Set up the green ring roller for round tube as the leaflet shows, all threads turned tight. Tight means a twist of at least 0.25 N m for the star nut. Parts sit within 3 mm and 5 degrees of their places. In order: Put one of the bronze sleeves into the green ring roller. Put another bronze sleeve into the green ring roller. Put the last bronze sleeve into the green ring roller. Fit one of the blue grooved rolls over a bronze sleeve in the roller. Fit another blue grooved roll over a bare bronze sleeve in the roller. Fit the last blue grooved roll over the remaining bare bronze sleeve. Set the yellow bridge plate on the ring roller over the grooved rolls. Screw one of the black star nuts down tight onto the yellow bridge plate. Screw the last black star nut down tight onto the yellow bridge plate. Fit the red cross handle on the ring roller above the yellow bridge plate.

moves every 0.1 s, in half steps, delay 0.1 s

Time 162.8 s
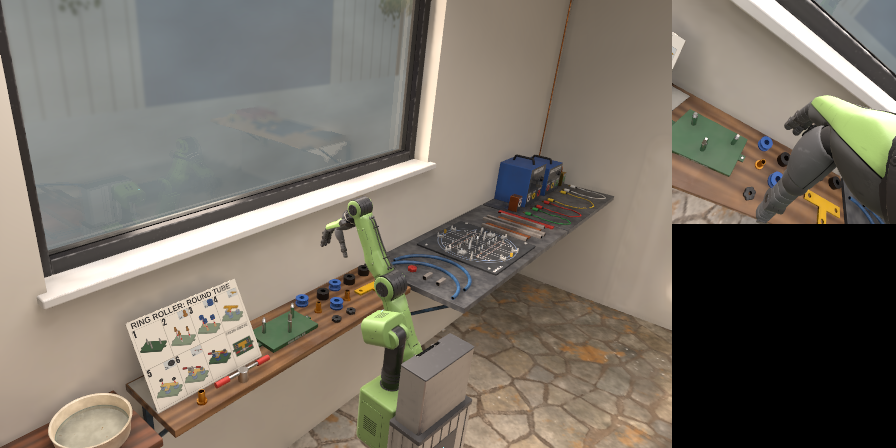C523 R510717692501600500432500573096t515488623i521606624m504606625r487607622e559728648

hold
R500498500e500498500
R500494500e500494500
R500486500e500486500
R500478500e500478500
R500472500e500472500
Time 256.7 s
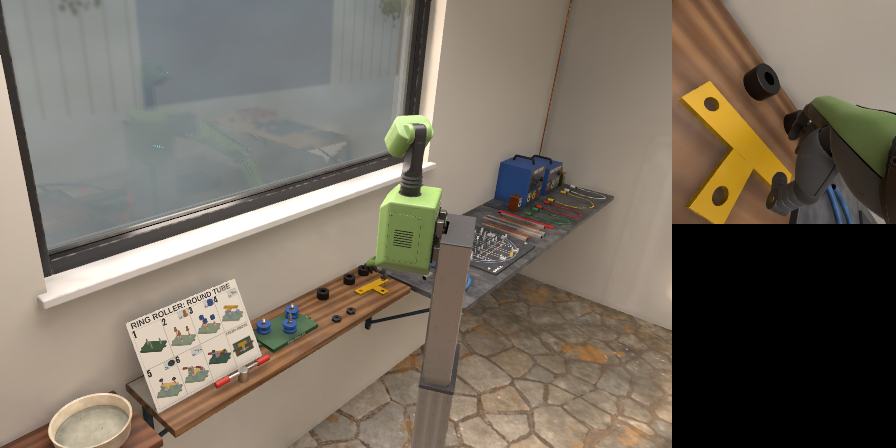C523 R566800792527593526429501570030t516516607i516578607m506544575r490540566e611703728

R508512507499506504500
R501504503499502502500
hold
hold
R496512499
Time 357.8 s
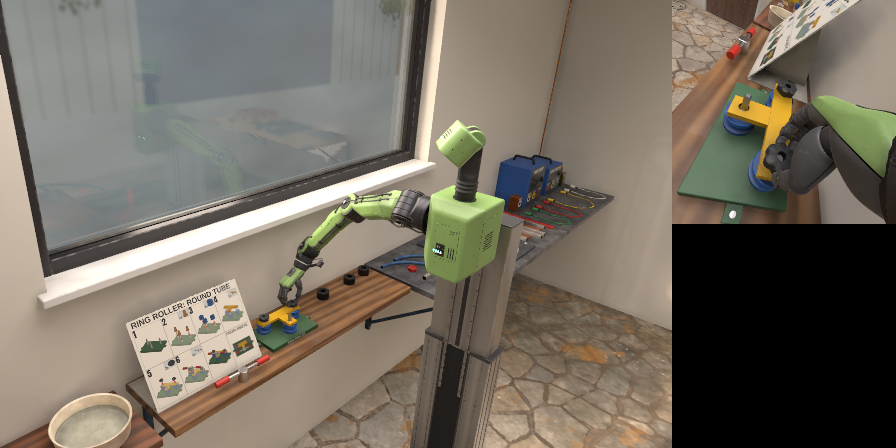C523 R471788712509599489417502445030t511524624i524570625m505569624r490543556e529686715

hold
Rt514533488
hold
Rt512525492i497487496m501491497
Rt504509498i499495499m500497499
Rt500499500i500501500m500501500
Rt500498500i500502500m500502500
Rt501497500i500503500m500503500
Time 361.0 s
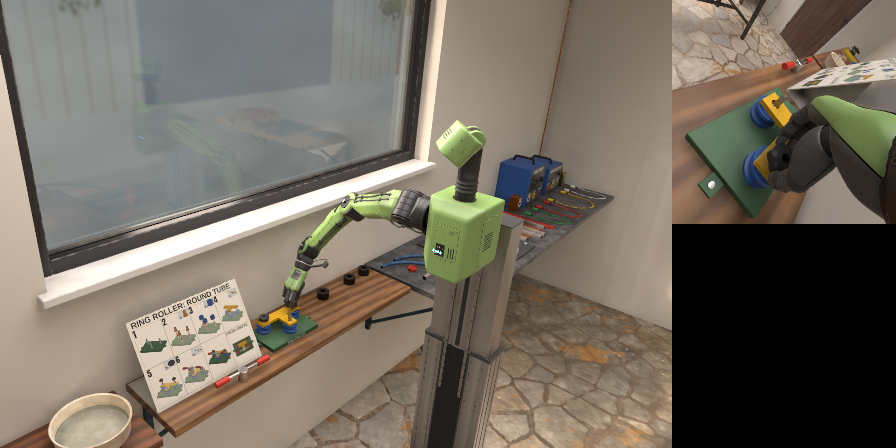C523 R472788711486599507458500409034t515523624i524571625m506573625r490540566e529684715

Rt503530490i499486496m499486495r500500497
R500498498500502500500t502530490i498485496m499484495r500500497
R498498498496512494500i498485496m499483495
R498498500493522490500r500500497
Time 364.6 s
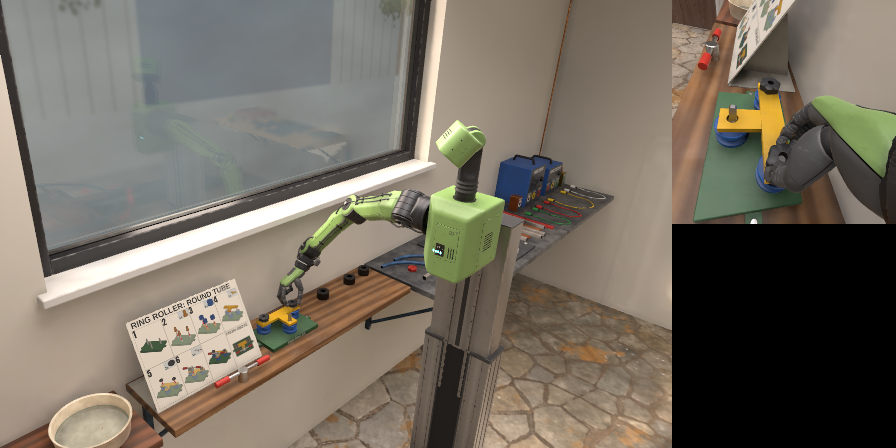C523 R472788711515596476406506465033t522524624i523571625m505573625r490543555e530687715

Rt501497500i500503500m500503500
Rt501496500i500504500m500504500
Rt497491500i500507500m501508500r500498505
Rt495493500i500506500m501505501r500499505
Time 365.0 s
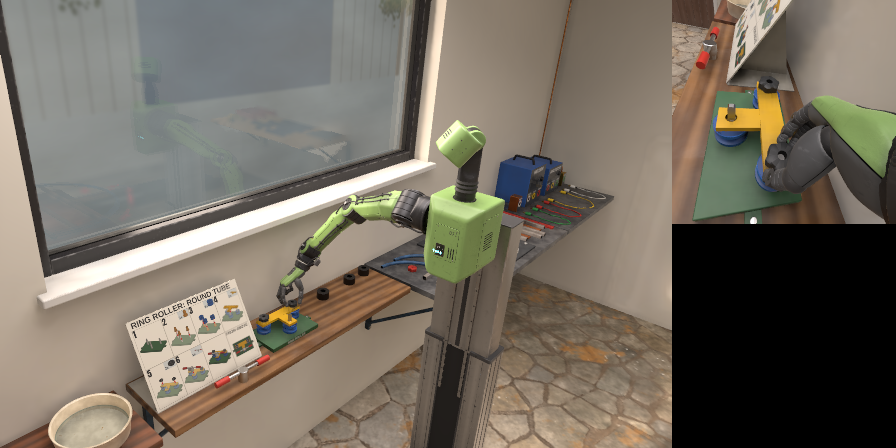C523 R472788712515596476406506466043t522519624i523576625m505578625r490542556e530687715

Rt494496500i500502500m501501501r500499505
Rr500499506
Rr500499505
R500490500502494498500t499500500r500499504
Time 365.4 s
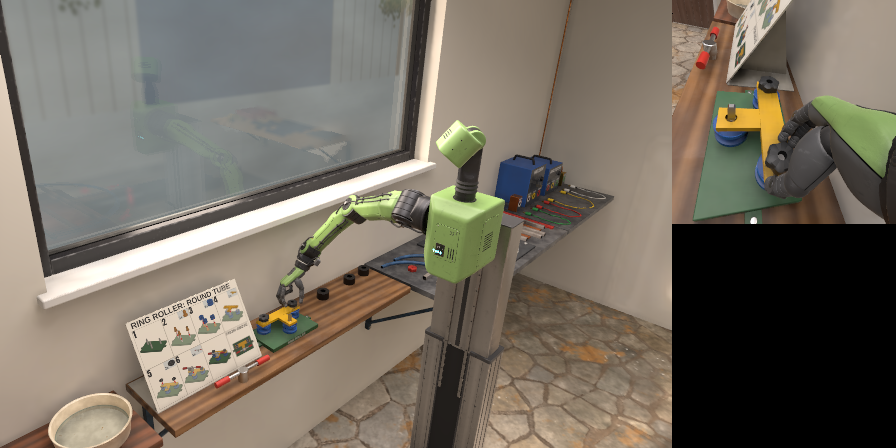C523 R472788712515596476406506466049t516515624i523579625m506579626r490540564e530687715

R498478496504486496500t499497500i500503500m501502500r500500502
R493466486506474496500
R489462475508468496500
R481466449508464498500m500501500
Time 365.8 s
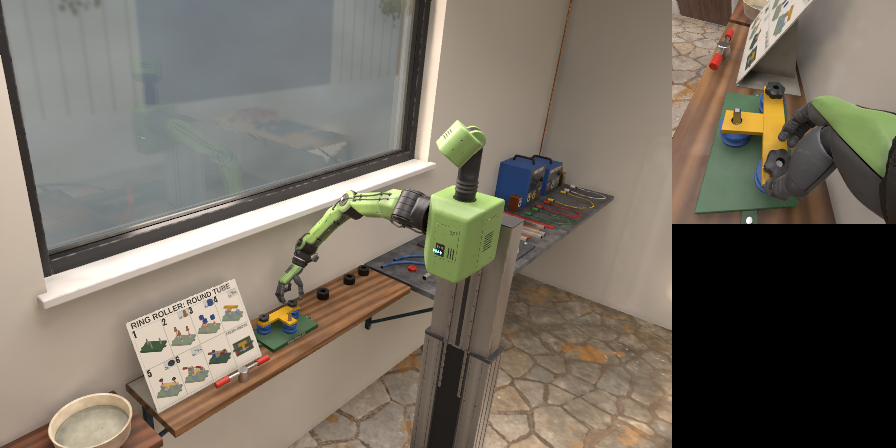C523 R471782709521596483413510452053t515513624i523581625m507581626r490540566e525680715

R474474423508466502500
R465486406505472510500
R460494398503480518500
R456502396503490524500
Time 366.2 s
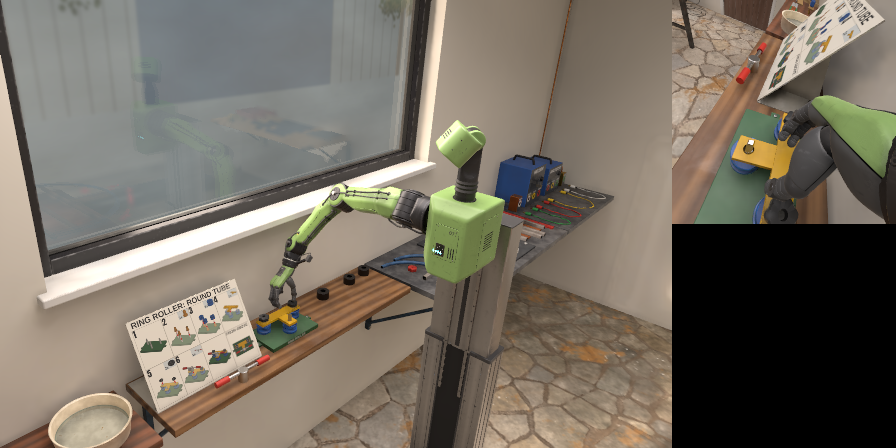C523 R464779692518598491424508436054t515512624i523581625m507581626r490540566e517674710

R460506398502500528500
R466514400500514530500
R475518405498524528500
R477516411495528526500
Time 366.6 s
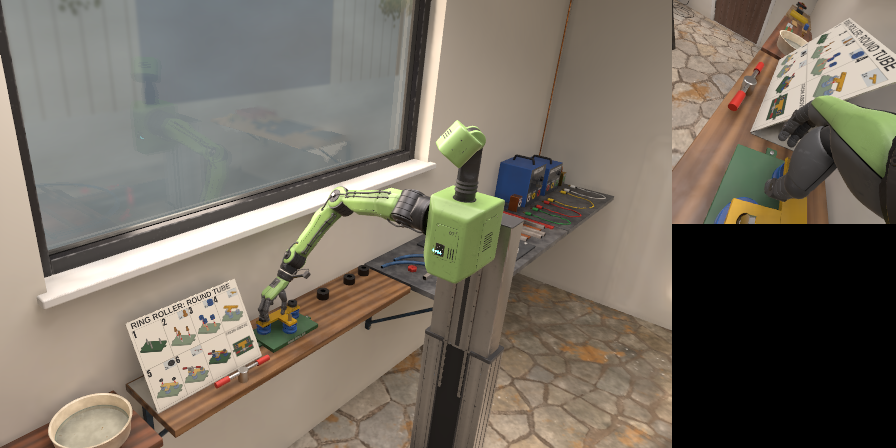C523 R456781672498600492419493442054t515512624i523581625m507581626r490540566e519680710

R477512417495530522500
R475508421495534518500
R472506424495536514500
R472506428497538510500
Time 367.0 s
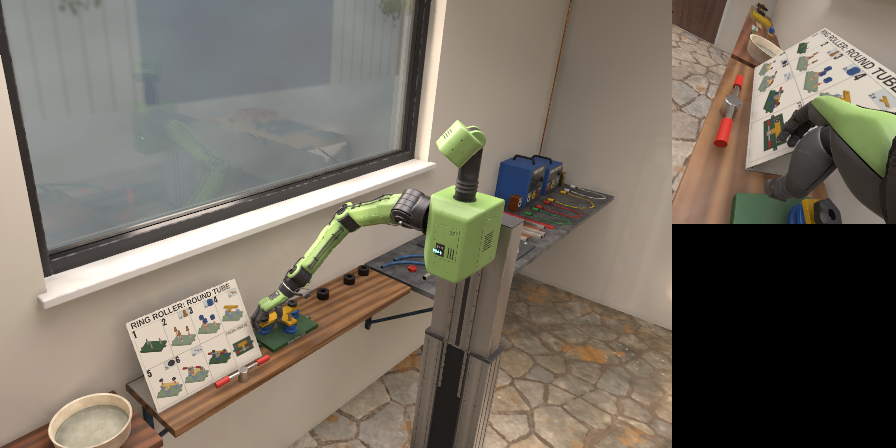C523 R450783655483598491410480462054t515512624i523581625m507581626r490540566e526697707

R470506430496538506500
R470504430498538500500
R468504430498538496500
R468504430500536492500
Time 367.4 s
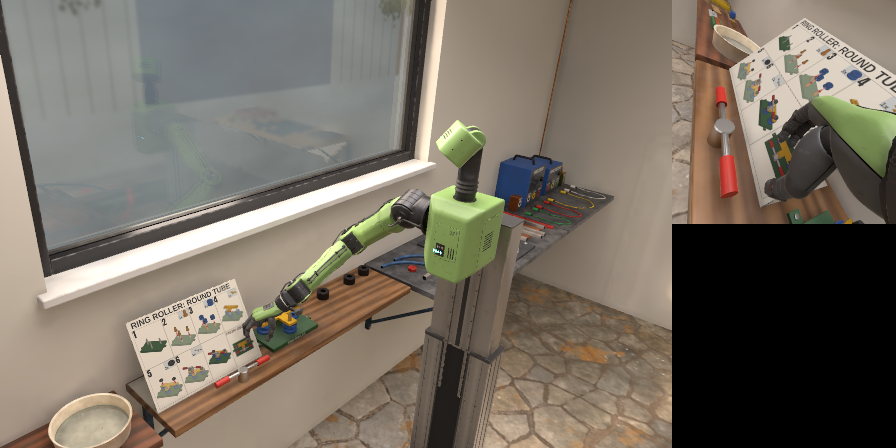C523 R445784643479598494404478485054t515512624i523581625m507581626r490540566e529710698

R468504430499536488500
R468502430499534484500
R470502432501532480500
R474506439503528476500
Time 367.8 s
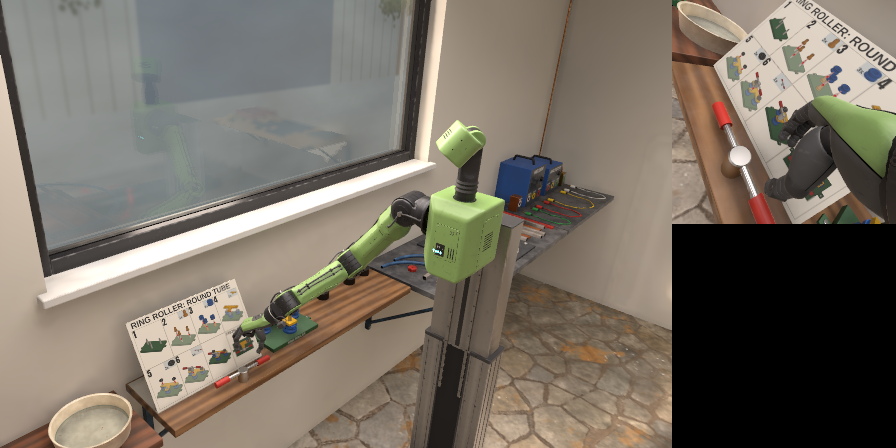C523 R439785628488599497401488510054t515512624i523581625m507581626r490540566e527723677

R481510451505526474500
R490514469505520478500
R497512484503512484500
R500508498504506492500
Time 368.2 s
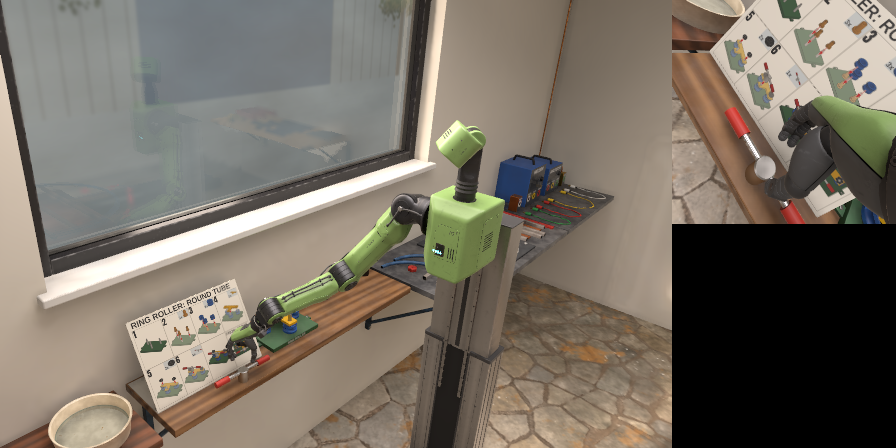C523 R437788619505600500403504526054t515512624i523581625m507581626r490540566e519725656

hold
R502500502
hold
hold
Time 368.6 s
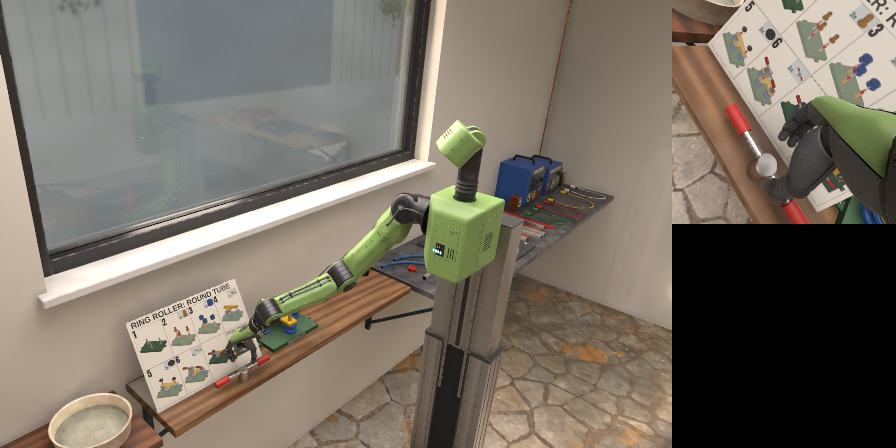C523 R437788619507600501404507527054t515512624i523581625m507581626r490540566e518724653

R500508500498502500500
R500518500
R500532500496504498500
R500542498496504496500
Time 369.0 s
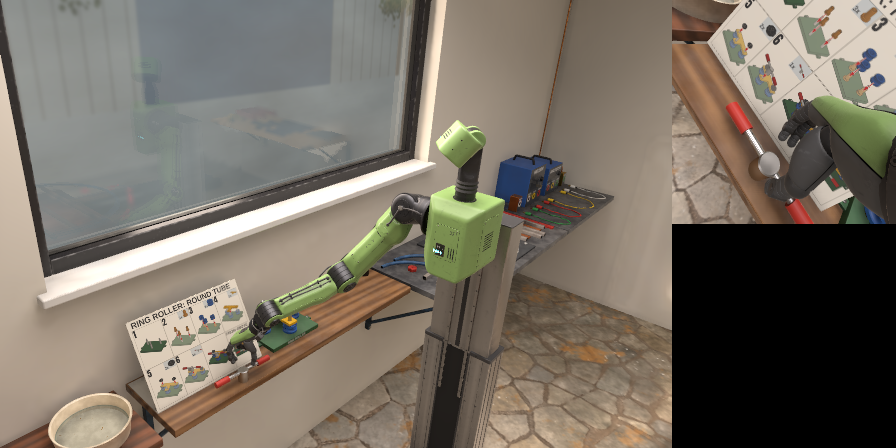C523 R437791619507600500404507528054t515512624i523581625m507581626r490540566e518724652

R500546498496500498500
R500542500498496498500
R500532500498494500500
R500520500498494500500
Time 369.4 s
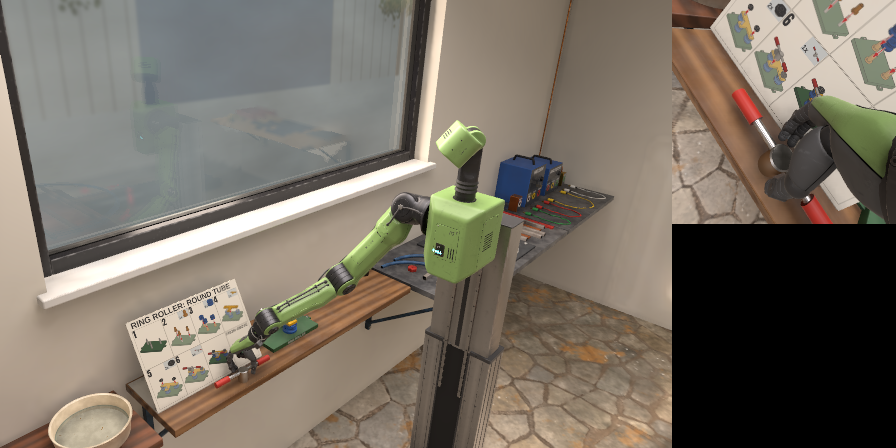C523 R437800619510599497404510527054t515512624i523581625m507581626r490540566e517724647

R502510502
hold
R500500500500500500500
Rt500505500i500496500m500495500
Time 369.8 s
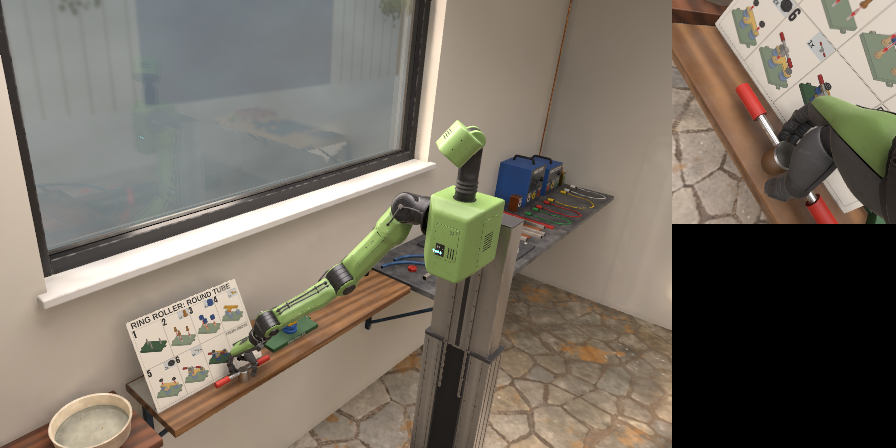C523 R437802619509600497404510525054t515512624i523581625m507581626r490540566e517724647

R500500500t500512500i500488500m500488500
Rt500512500m500487500
Rt500511500i500488500m500489500
Rt500503500i500498500m500499499
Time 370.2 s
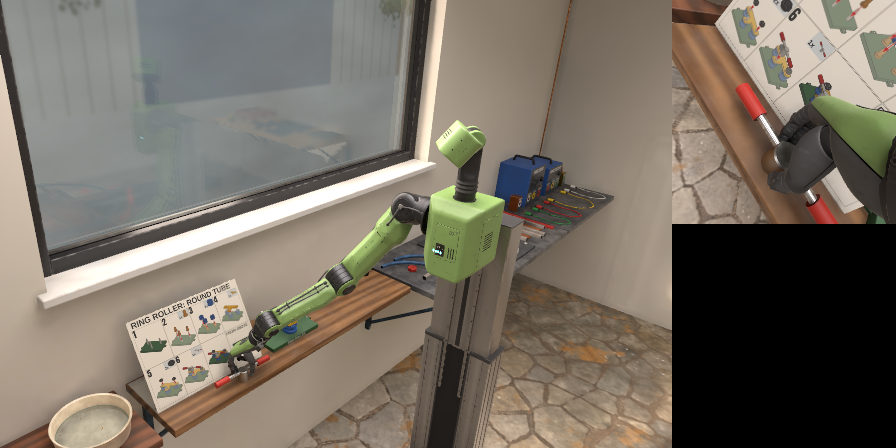C523 R437802619509600497404510525033t515523624i524571626m507571626r490540566e517724647

Rt500499500i500499500m500498499
Rt501512497i499495498m499493497r500500499
Rt502524493i499488497m499487496r500500497
Rt503532488i498484495m499483493
Rm500484494r500500497
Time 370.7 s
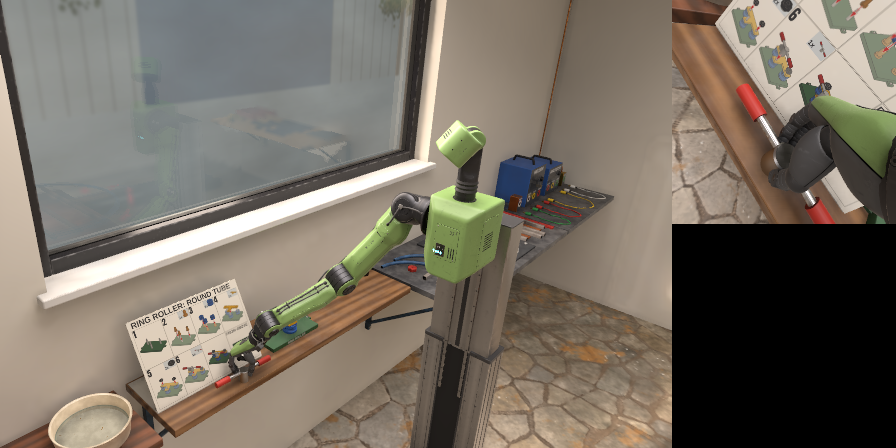C523 R437802619509600497404510525028t516525624i524568625m506568625r490540564e517724647

Rt502531489i498485496m500483494r500500497
hold
Rr500500497
Rt501528490i498487496m499485494r500501497
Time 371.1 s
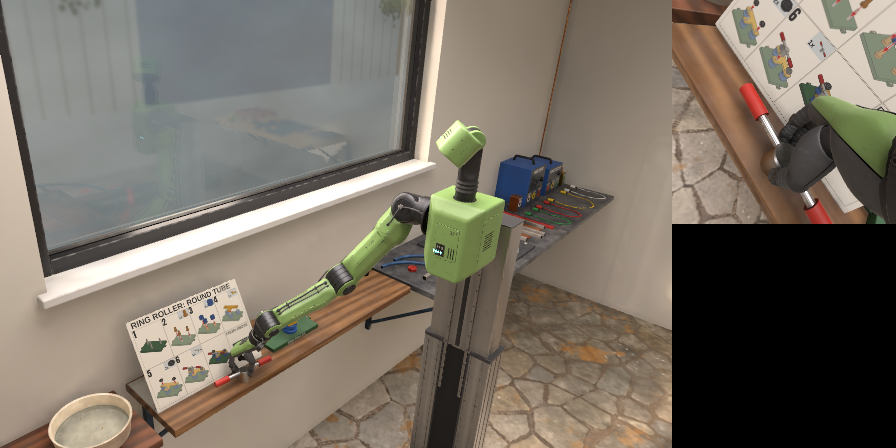C523 R437802619509600497404510525027t516525624i524567625m507567625r490540561e517724647

Rt501524492i498489497m499487495
R498500500t500521494i498491498m499488496r500501497
Rt500520494m500489496r500501498
R498498500t500519495i499492498m500490497
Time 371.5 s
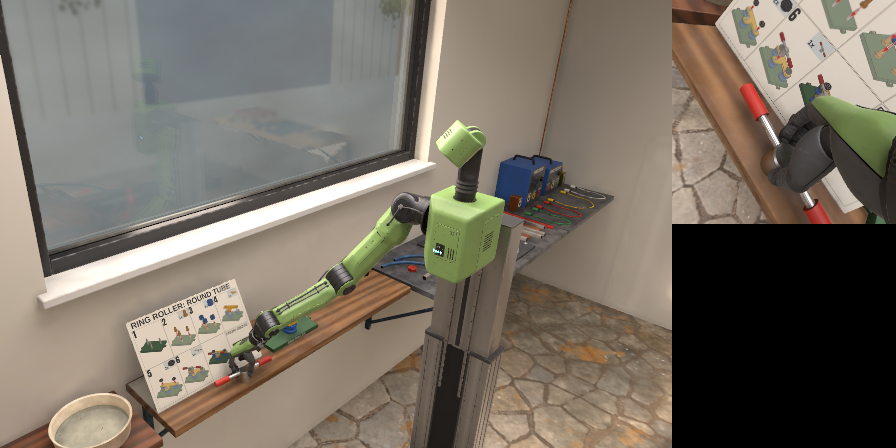C523 R437802619509600497404510525027t516525624i524567625m506567626r490542558e517724647

Rt500518495r500501499
hold
Rt500519495
R500494498500498500500t500520494m500490496
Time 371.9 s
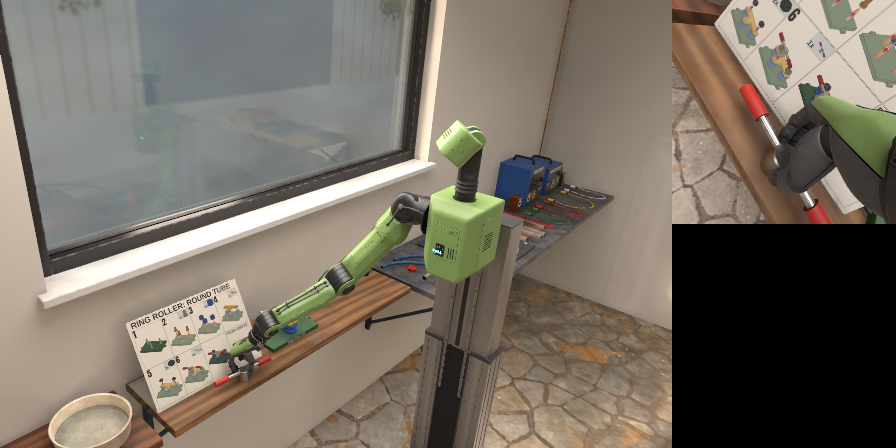C523 R437802619509600497404510526027t516525624i524567625m506568626r490543556e517724647

R500484498504496500500
R503470490506494500500
R509456479506490500500t500521494i499491498m500489496
R522450461506484500500t500522493i499490497m500488495
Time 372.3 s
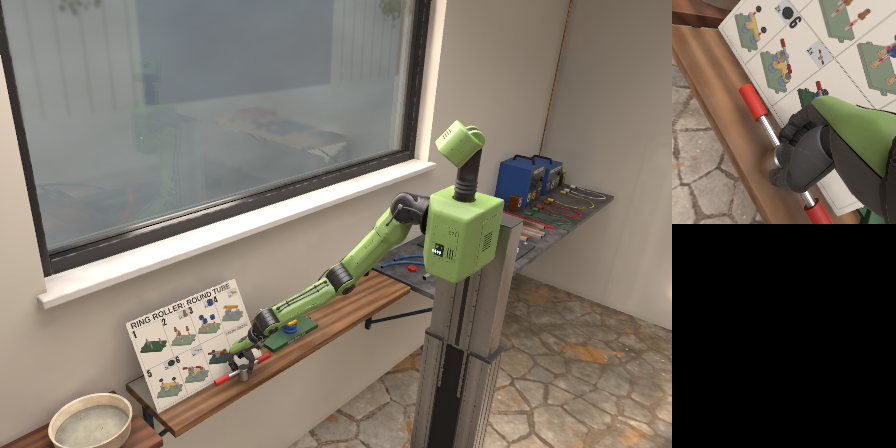C523 R437797618510600501403509522027t515525624i524567625m506568626r490543556e518724649

R535446444504478498500
R548450429502474496500i498490497
R554456425502474496500
R556462423498472498500
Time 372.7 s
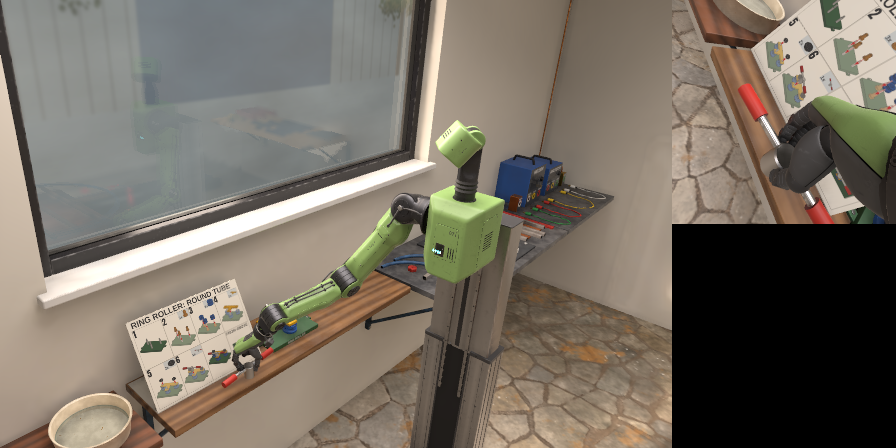C523 R444788607511599505401510508027t515525624i524567625m506568626r490543556e521727649

R556462425498470498500
R556464425498470498500
R556462423496470498500t502523493m500487495
R556462423496468500500
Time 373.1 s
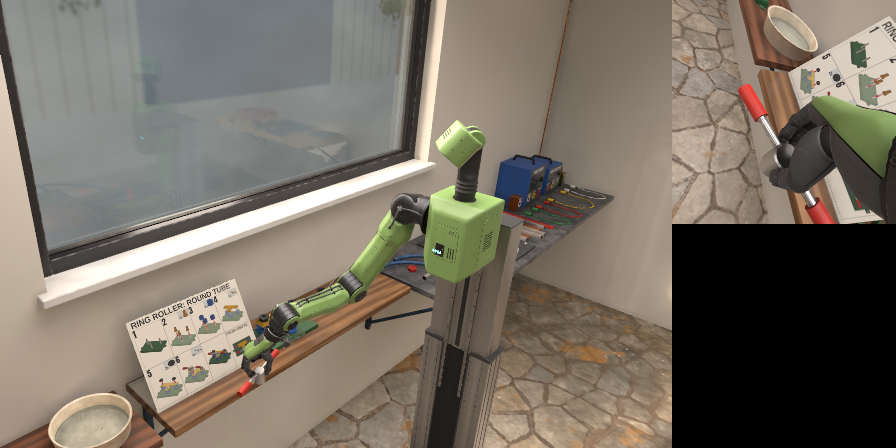C523 R455781592511599506402511487027t515525624i524567625m506568626r490543556e527730646

R556462423496466500500
R556462425498468500500
R558462425496468500500
R556462427496468500500
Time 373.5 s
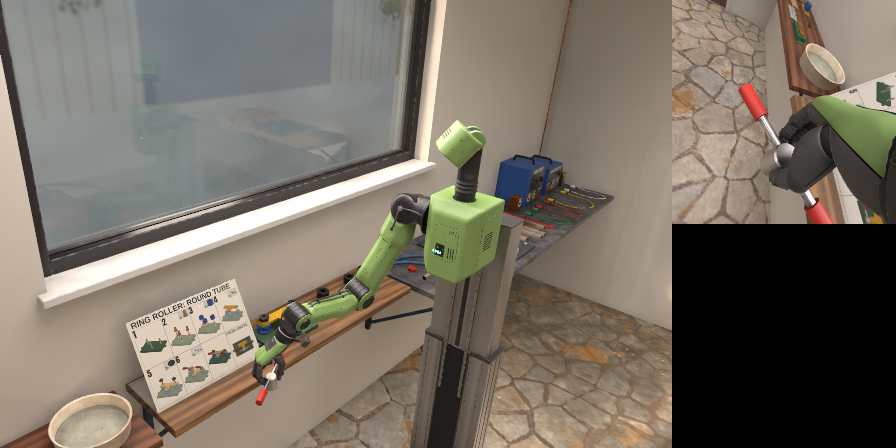C523 R468773575509599506408510462027t515525624i524567625m507568626r490543556e534733637

R554464433496470500500t501522493
R543470445498476500500
R532478462498482500500
R517486479498490500500
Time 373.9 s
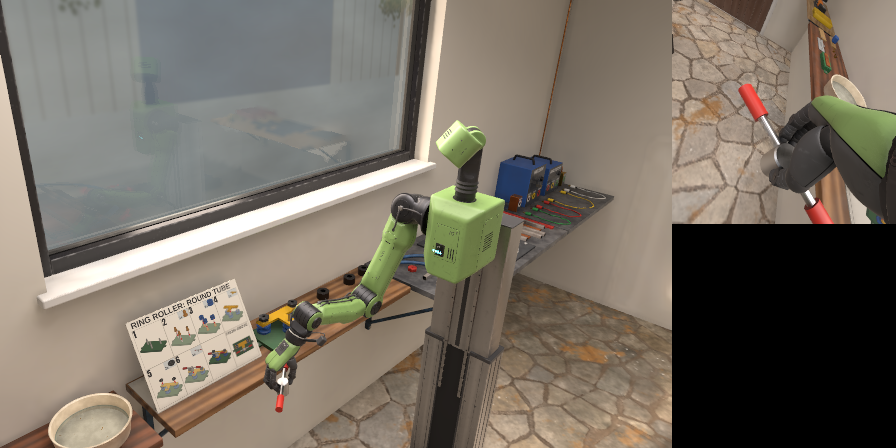C523 R476768565507600506416509447027t515525624i524567625m507568626r490543556e538734632

hold
R504496498
hold
hold
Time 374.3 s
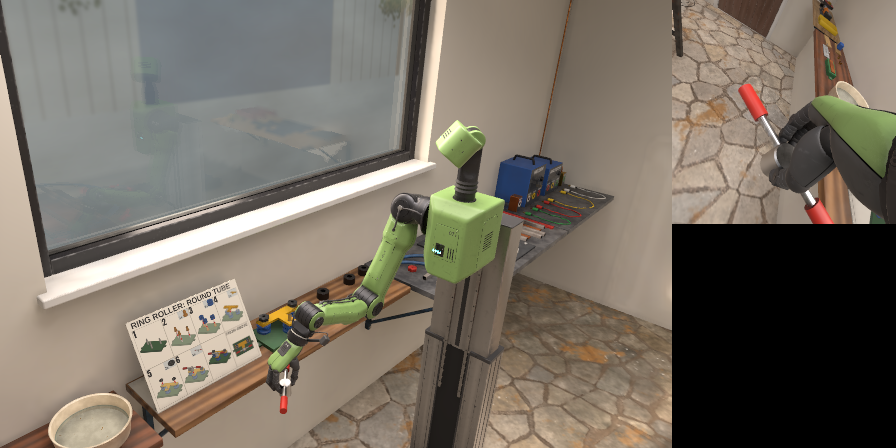C523 R477767563507600505418509444027t515525624i524567625m507568626r490543556e539734630

hold
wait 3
B500500498
B500500490
B500500479
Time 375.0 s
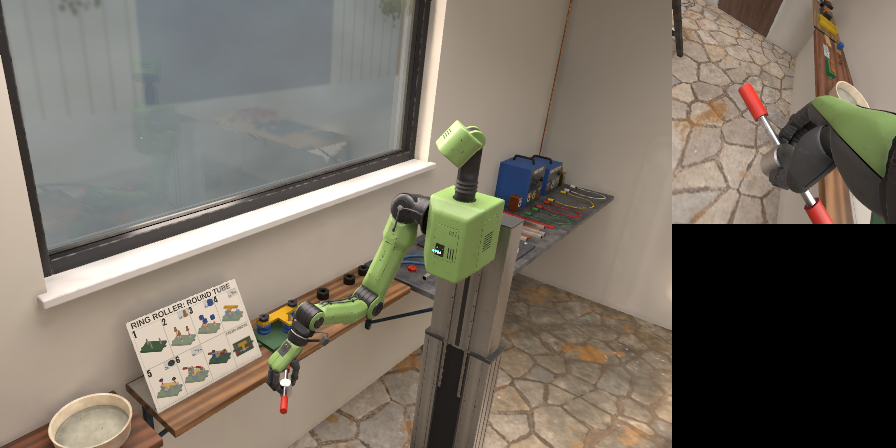C523 R477767563507600505417509445027t515525624i524567625m507568626r490543556e539734630

Rt502522493 B500500466
R500496504 B500500456
B500500446
B500500438
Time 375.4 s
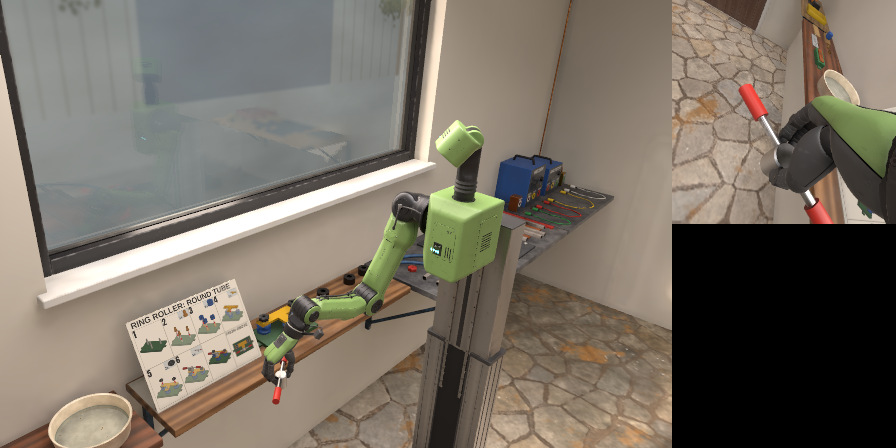C523 R472767575508600505413509452027t515525624i524567625m507568626r490543556e539734636

R502496502 B500500430
B500500425
R501496502 B500500420
B500500417
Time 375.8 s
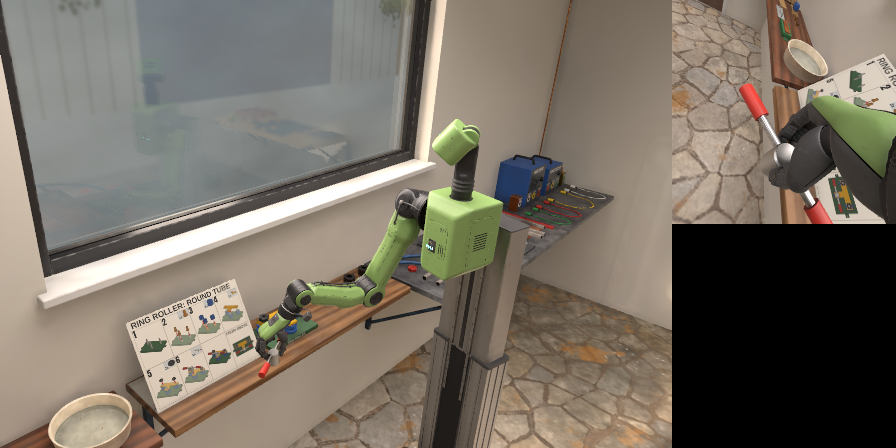C523 R463767607509600503404509472027t516525624i524567625m507568626r490543556e543734654

B500500416
B500500417
B500500418
B500500421
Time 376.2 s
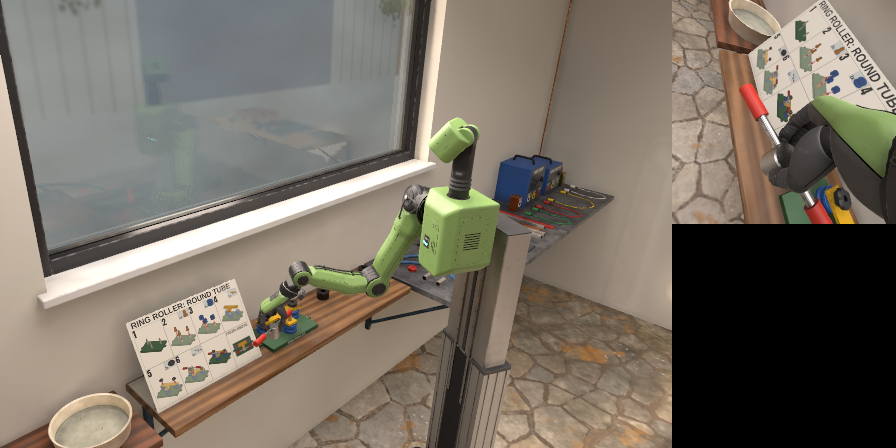C523 R461767639509600501401509493027t516525624i524567625m507568626r490543556e548734666

B500500426
B500500434
B500500442
B500500451
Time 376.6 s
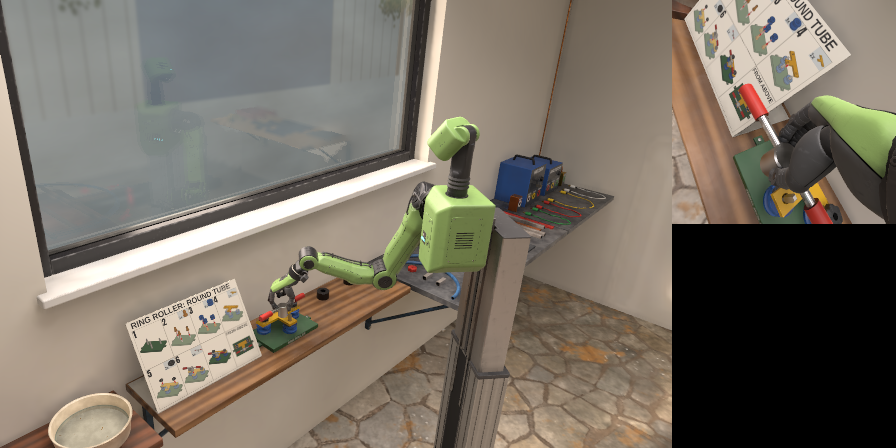C523 R467767671509600499401509514027t516525624i524567625m507568626r490543556e557734679

R501496499 B500500460
R500496497 B500500471
B500500483
R500496497
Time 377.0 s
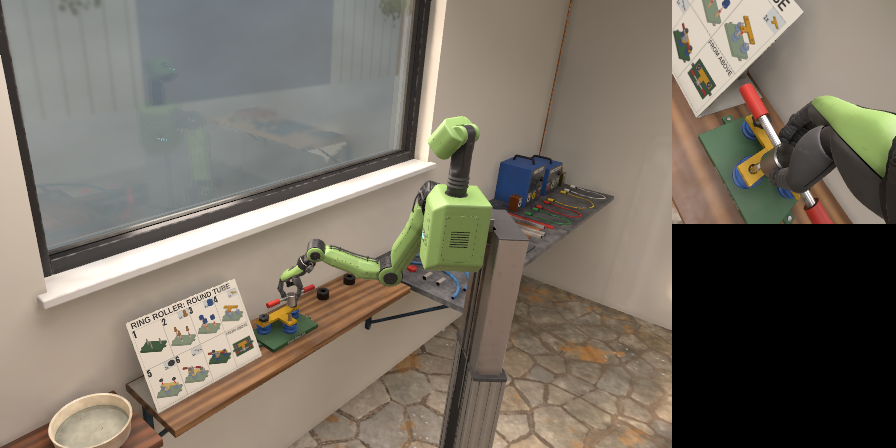C523 R473767689509600498404509526027t516525624i524567625m507568626r490543556e564734686

R500496497
hold
hold
hold
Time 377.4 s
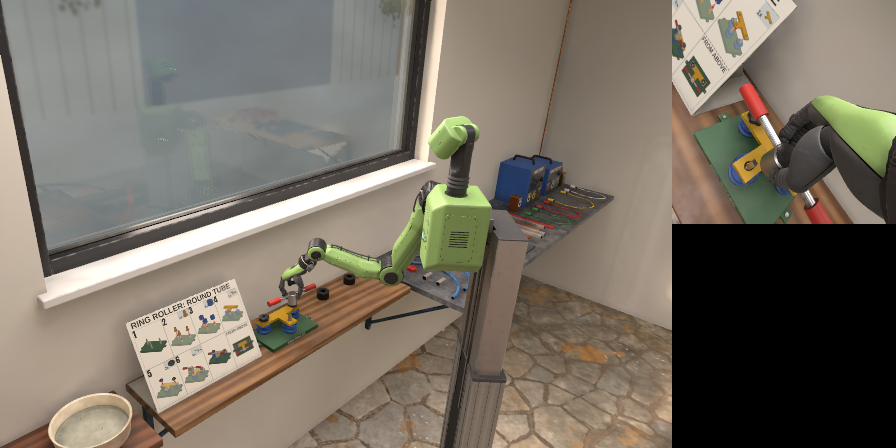C523 R473767689509600498404509526027t516525624i524567625m507568626r490543556e564734686

R498502496
R497510490500498500500
R495522484498496499500
R493532482498494499500
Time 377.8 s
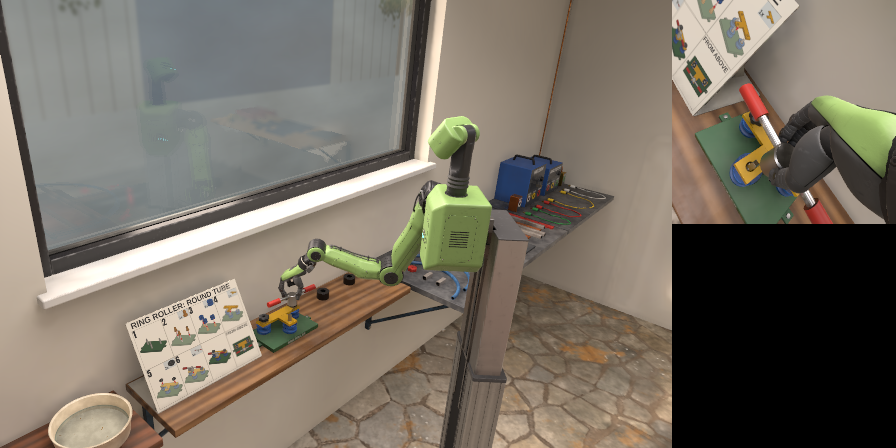C523 R473769688509600497404509525027t516525624i524567625m507568626r490543556e564734685

R494528488
R498520493
R500508497500498500500
hold
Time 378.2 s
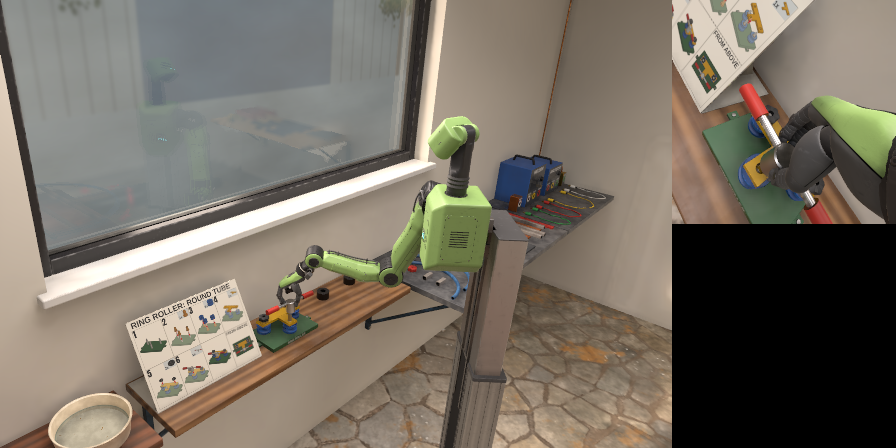C523 R471774686510599497403510523027t516526624i524567625m507568626r490543556e563734683

hold
hold
hold
R500498500502498501500
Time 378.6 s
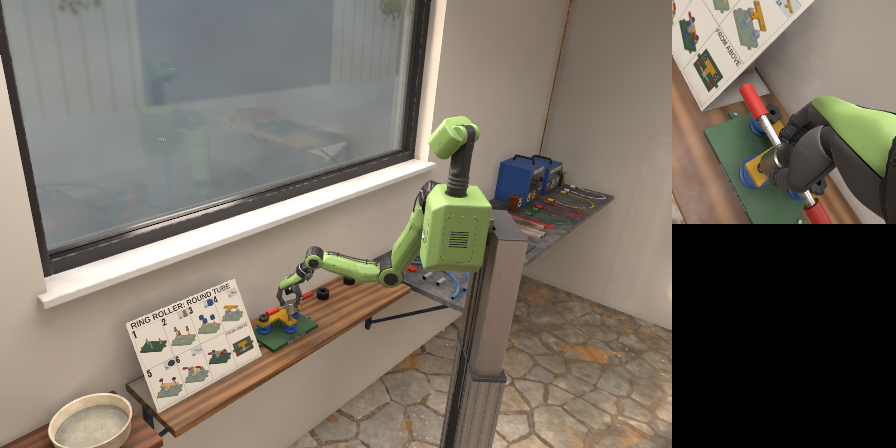C523 R471775686510599497403510522027t516526624i524567625m507568626r490543556e563734683

R500500500503494502500
R501502498503494502500
R501502496503494502500
R500504497502496501500
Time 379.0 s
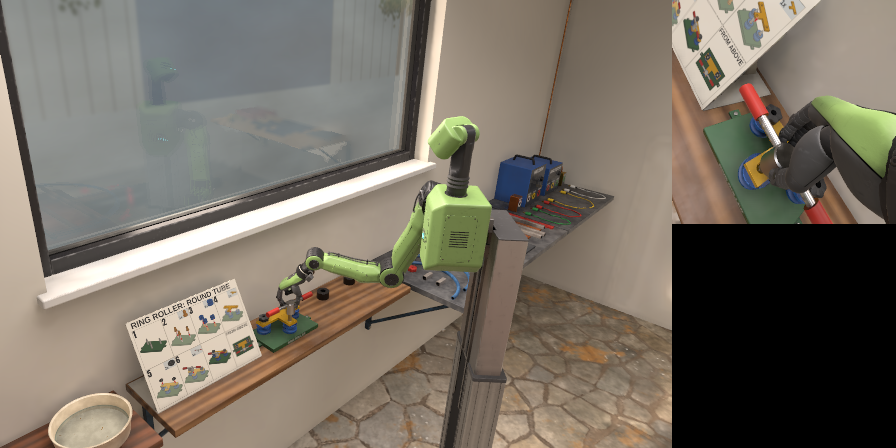C523 R471776686508600499402508519027t516525624i524567625m507568626r490543556e564735683

R501508498
R500508500
R501510498
R501510498
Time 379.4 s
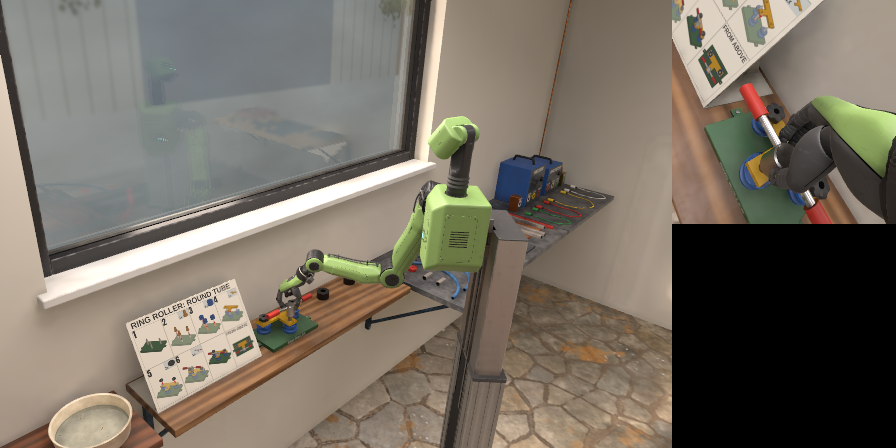C523 R471778686508600500402508518027t516525624i524567625m507568626r490543556e564735683

R501514498
R500516500
R500518500
R501516498
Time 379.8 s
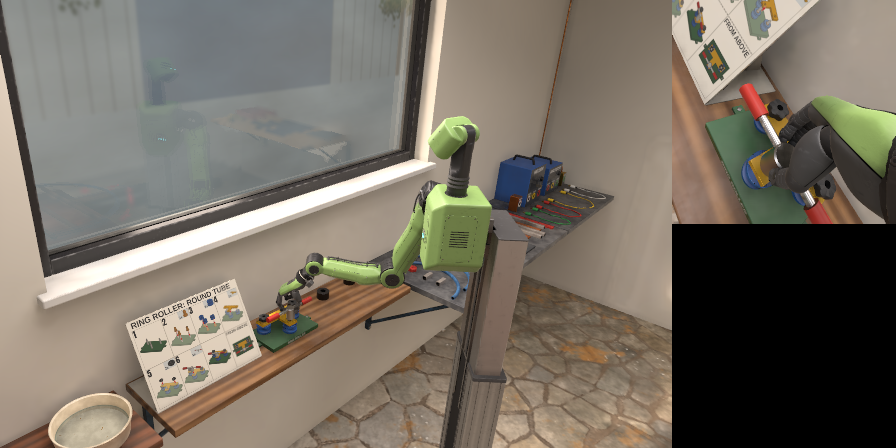C523 R471782686508600500402508518027t516525624i524567625m507568626r490543556e564735683

R501512498
hold
hold
R500502500t501517496i499492498m499490497
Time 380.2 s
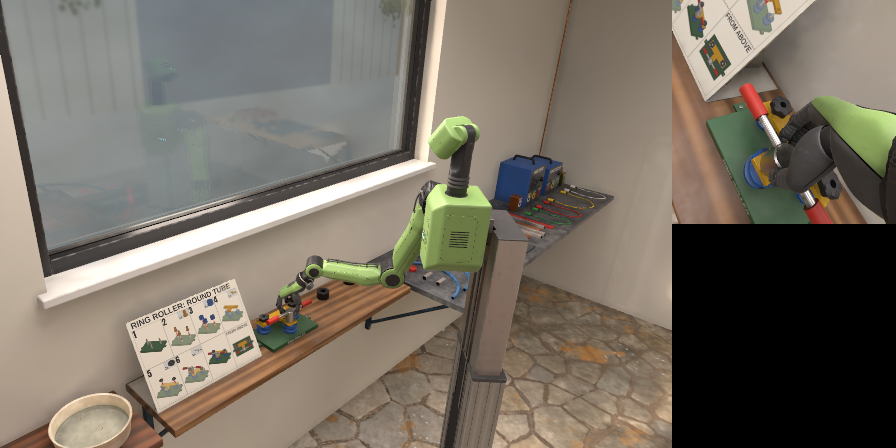C523 R471784686508600499402508518027t516525624i524567625m507568626r490543556e565735682

Rt500506499i499497499m500497499
Rt500499500i500501500m500501500
Rt500498500i500503500m501503500
Rt500497500i500504500m500504500
Rt500497500i500504500m500504500
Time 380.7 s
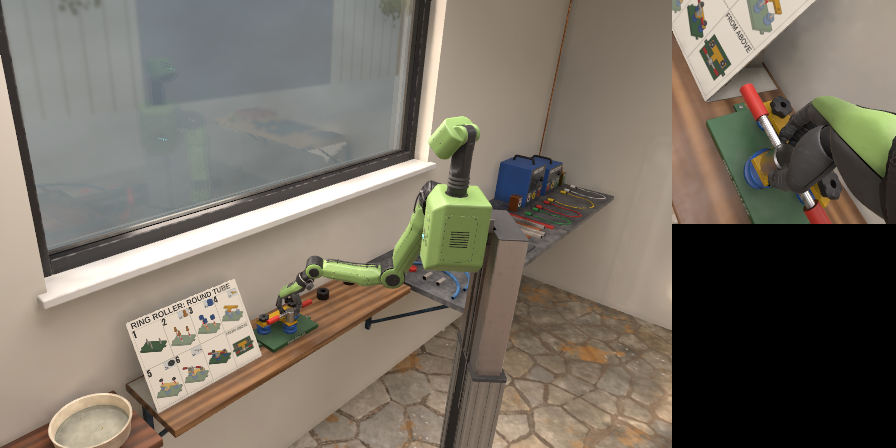C523 R471784686508600499402508518031t516523624i524569625m507569626r490543556e565735682

Rt500493500i500507500m500508500r500498504
R501500498t500495500i500506500m500506500r500497506
Rr500497507
Rt499499500m500501499r500499506
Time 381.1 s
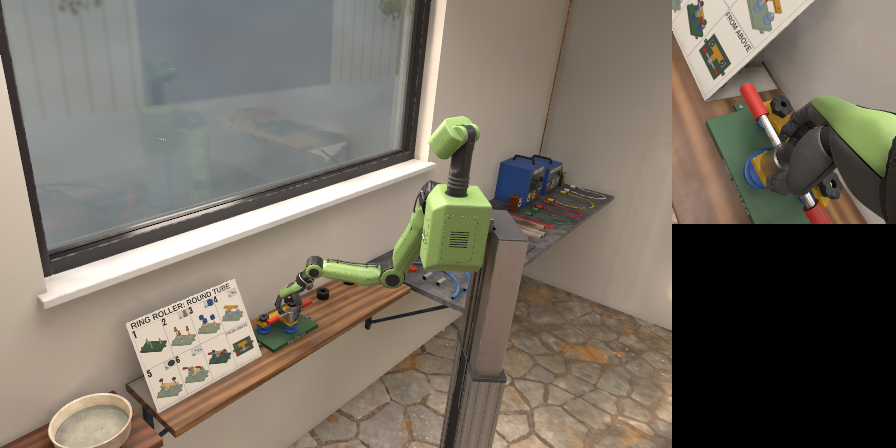C523 R471784686508600499402508518045t516517624i524576625m507577626r490540560e565735682

R500498500r500500504
R500488500500500503500r500501503
R503474500501500506500
R510456500501500508500
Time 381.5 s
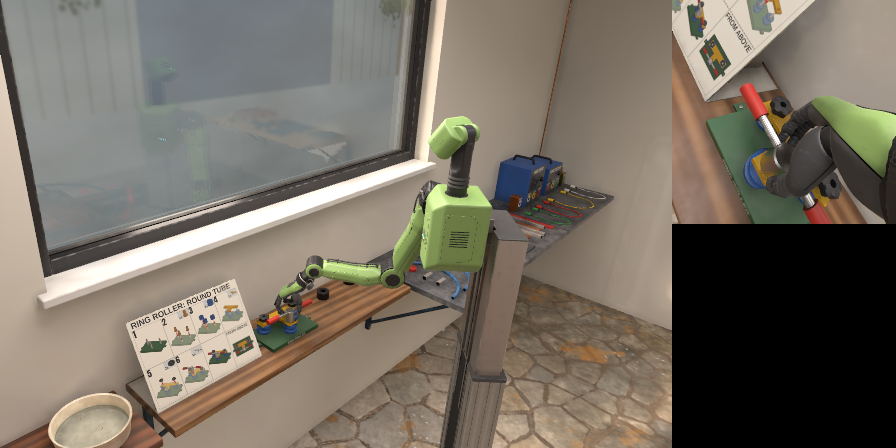C523 R471783686507600500402507518046t515516624i524577625m507578625r490540565e566735683

R521446499502500511500
R551452496503498510500
R585468494
R606482493
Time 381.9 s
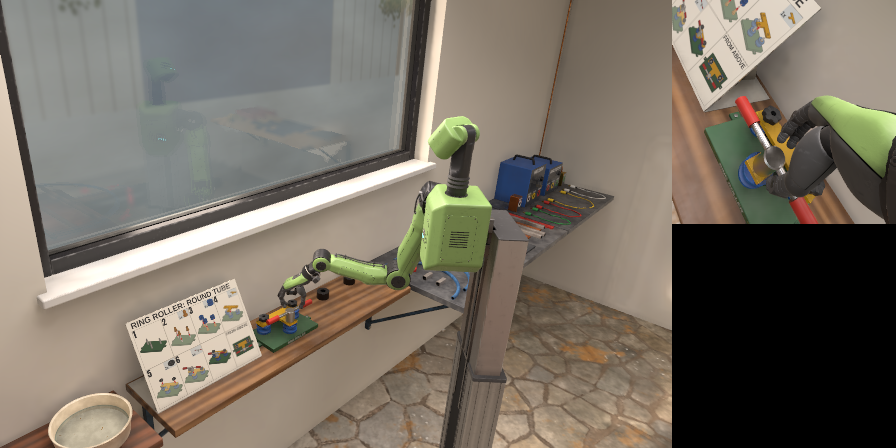C523 R478773685501600501401500517046t515516624i524577625m507578625r490540566e577739684

R613488491
R613492491501498498500
R610494491501498496500
R603494493501498496500
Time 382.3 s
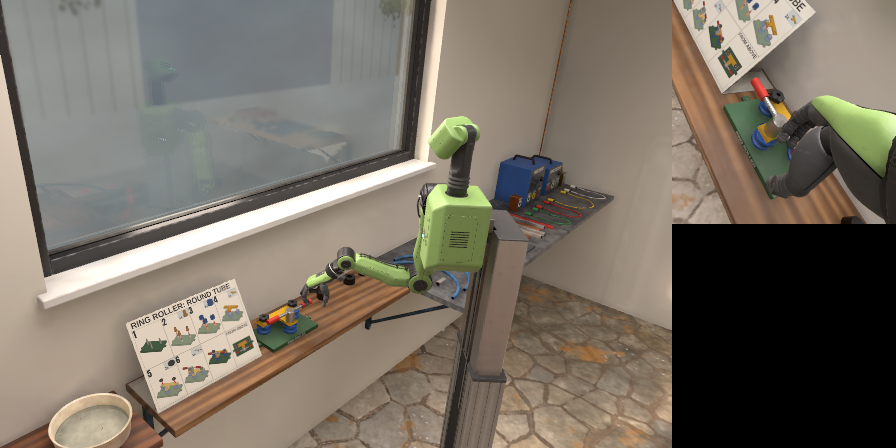C523 R501770684500600502401500516046t515516624i524577625m507578625r490540566e598740685

R592494492501498496500
R568496494
R541498496500500497500
R517498498500500497500
